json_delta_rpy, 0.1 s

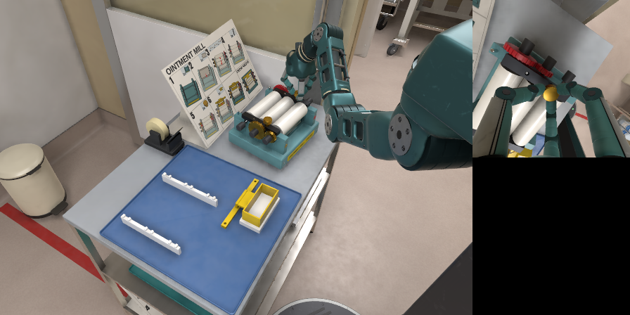R 643 -150 157, 7 -12 -99, -82 -57 1, 19, tips 0 -20 150, 16 9 150, -13 8 149. Base. Camera -151 412 825, 64 -27 -72, -39 -92 0

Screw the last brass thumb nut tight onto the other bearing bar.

{"arm": {"position": {"x": -0.3, "y": 0.5, "z": 0.0}, "rotation": {"roll": 0.8, "pitch": -1.0, "yaw": -8.4}, "grip": 0.04, "thumb": {"thumb_x": 0.0, "thumb_y": -7.7, "thumb_z": 3.2}, "index": {"index_x": 11.5, "index_y": 6.5, "index_z": 7.0}, "middle": {"middle_x": -10.5, "middle_y": 6.0, "middle_z": 6.5}}}
